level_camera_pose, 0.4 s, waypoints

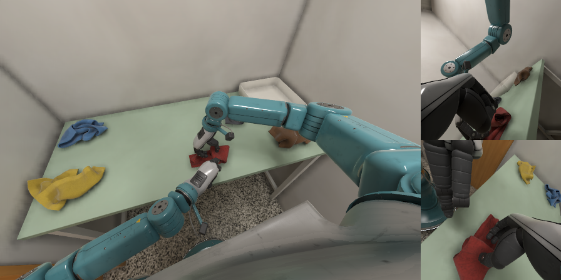R 2 514 338, 37 93 6, -91 38 -16, 33, tips 15 23 124, 21 71 125, 4 71 125. L 27 473 239, 38 74 55, -43 67 -61, 0, tips 21 -44 80, 17 -48 125, 6 -44 75. Base. Head -22 52. Camera 1356, 0 79 61, 100 0 0
R501628334537593506409538484033t500500500i500500500m500500500 L507618310538574555457567439000t500500500i500500500m500500500 B500500500 E500500

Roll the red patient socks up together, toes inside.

R500620334527596504405527486032m500499500 Lm500500501 E501500
